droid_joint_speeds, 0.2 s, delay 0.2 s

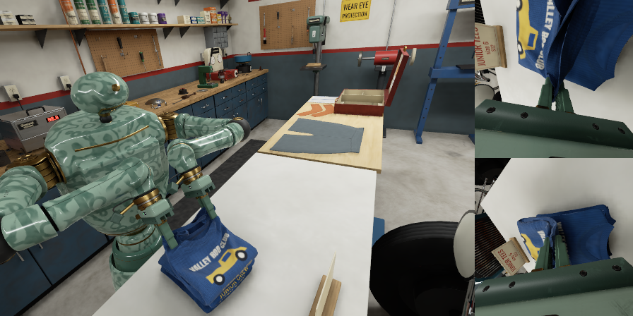R joints 103 28 -87 119 -153 113 143, 508 -72 149, 47 0 -88, -88 0 -47, 7. L joints 101 28 -85 119 101 -116 37, 509 74 148, 48 0 -88, -88 0 -48, 8. Torso joints 237. Base. Camera 986 -279 631, -62 64 -45, 74 66 -8

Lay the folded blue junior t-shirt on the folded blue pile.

[-0.07, 0.01, -0.09, 0.13, -0.19, -0.01, 0.15, 0.94, -0.07, 0.01, -0.08, 0.13, -0.17, -0.01, 0.13, 0.93, 0.000, 0.000, 0.000, 0.00]
